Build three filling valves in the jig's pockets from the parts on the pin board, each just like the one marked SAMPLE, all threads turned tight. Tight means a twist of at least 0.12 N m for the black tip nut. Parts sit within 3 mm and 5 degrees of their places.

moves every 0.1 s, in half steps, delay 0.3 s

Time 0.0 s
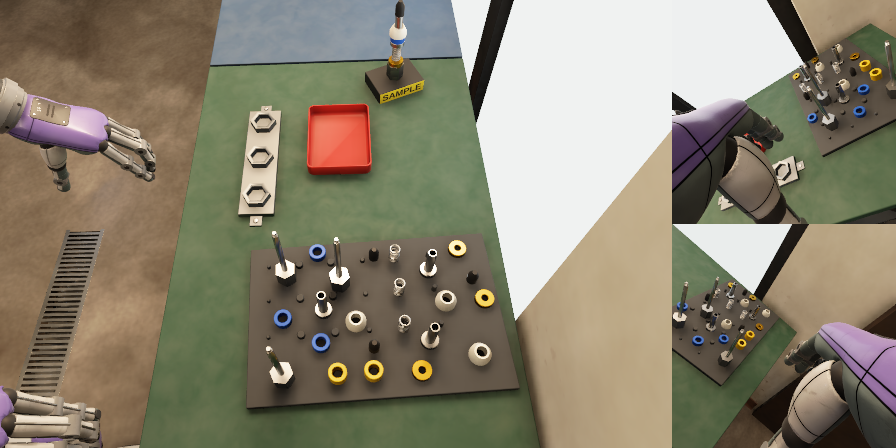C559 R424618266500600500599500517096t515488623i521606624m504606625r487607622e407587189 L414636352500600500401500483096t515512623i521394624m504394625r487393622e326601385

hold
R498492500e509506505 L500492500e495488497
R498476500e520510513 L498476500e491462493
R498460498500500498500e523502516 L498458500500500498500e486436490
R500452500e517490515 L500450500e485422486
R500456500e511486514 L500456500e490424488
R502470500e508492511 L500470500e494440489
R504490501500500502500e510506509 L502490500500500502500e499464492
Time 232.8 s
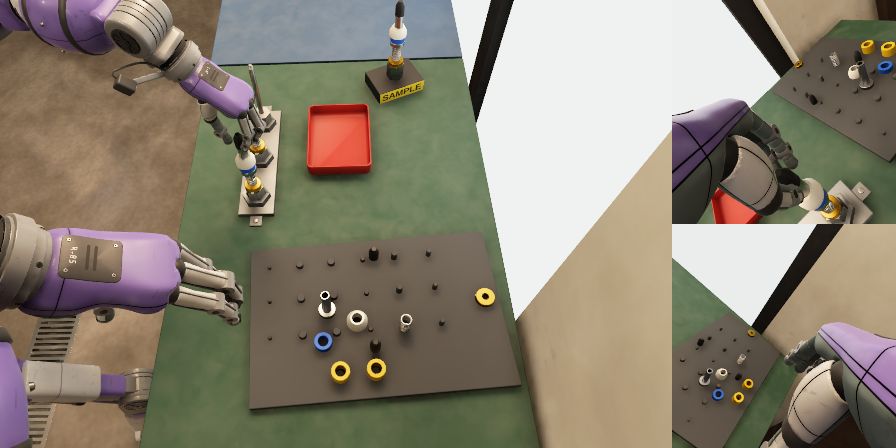C559 R456607293500600500598500517096t515488623i521606624m504606625r487607622e446587220 L453655385500600500402500520020t517471625i525436626m506435626r490458557e359610415

Li500501500m500502500
Lr500500502
Lt500495500i500506500m500505500
Lr500500501
Lt500495500i500506500m500505500
Lt500496500i500507500m500505500
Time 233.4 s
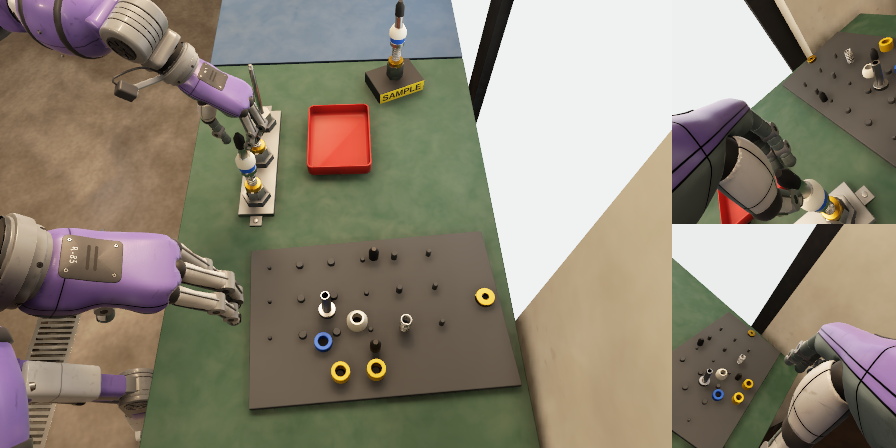C559 R456607293500600500598500517096t515488623i521606624m504606625r487607622e446587220 L453655385500600500401500515024t515473624i524434625m506434625r490460565e359610415

Lt499496500i500506500m500503500
Lt500499499i500502499m500501499
Lt501488496i498505497m499505497r500500499
Lt502477491i497510495m499511494r500500497
Lm499511495
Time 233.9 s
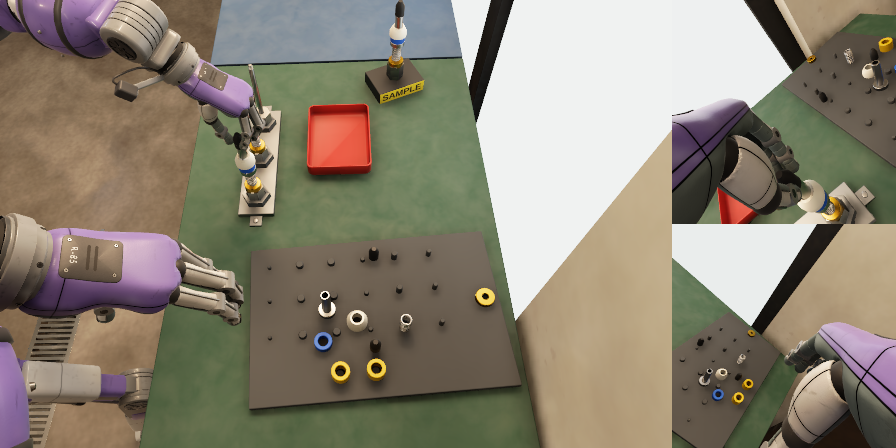C559 R456607293500600500598500517096t515488623i521606624m504606625r487607622e446587220 L453655385500600500401500515012t515468625i524442626m507439626r490460566e359610415

Lt502481493m500510496r500500497
L500500500500504500500r500500497
L500500502500512500500
L500500502500518500500i499509497r500499497
L500500500500520500500
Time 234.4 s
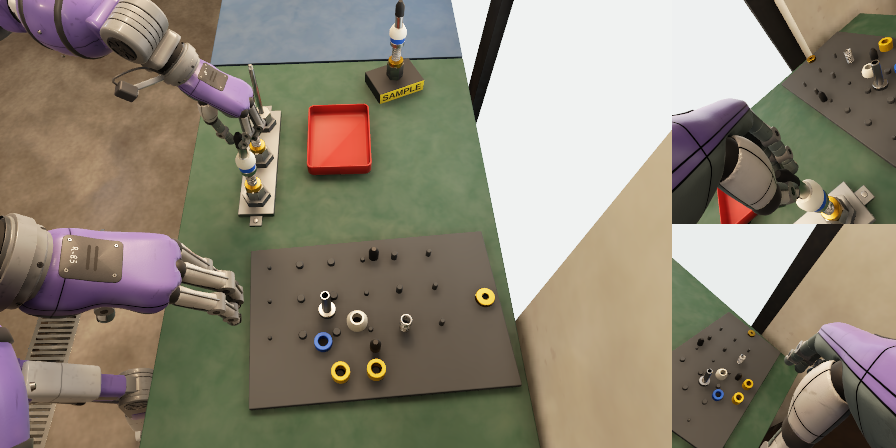C559 R456607294500600500598500517096t515488623i521606624m504606625r487607622e446587220 L453655385500600500401500515009t515465624i523443625m506440625r490460563e359610415

L500500500500522500500r500499497
L500500500500522500500
L500500500500520500500
L500500502500518500500t499482493r500499498
L500500500500518500500
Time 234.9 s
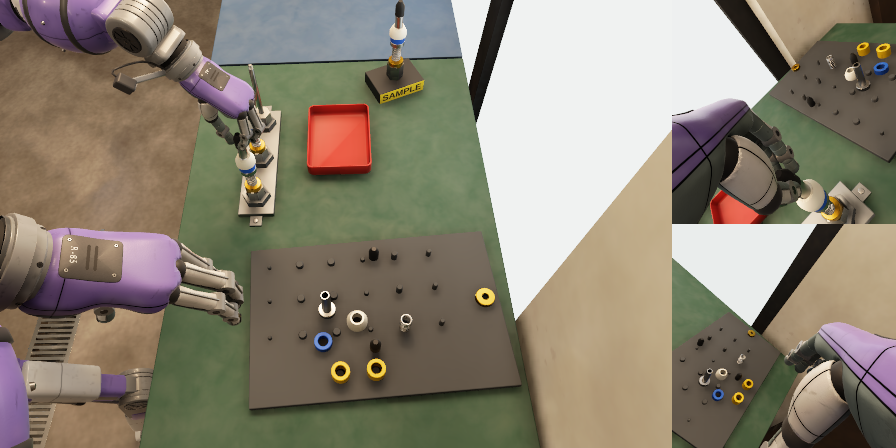C559 R456607294500600500598500517096t515488623i521606624m504606625r487607622e446587220 L453655385500600500405500530009t517465624i524443625m506440625r490459559e359610415

L500500500500518500500
L500500500500516500500
L500500500500516500500t497481493i497510496r500499500
L500498500500516502500t497478491i497512495m499511495
L500500500500514502500t497475489i497513494m499512494
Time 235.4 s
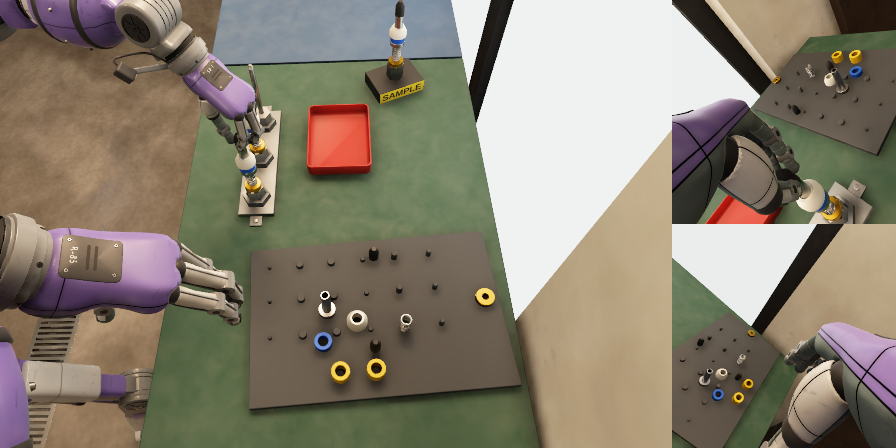C559 R456607294500600500598500517096t515488623i521606624m504606625r487607622e446587220 L453655385501600500411500546008t518465624i524443625m506441625r490458556e361610415

L500500500500512500500t497474489m500513494
L500498500500514500500i497513495
L500498502500514500500
L500500500500512500500
L500500500500510500500
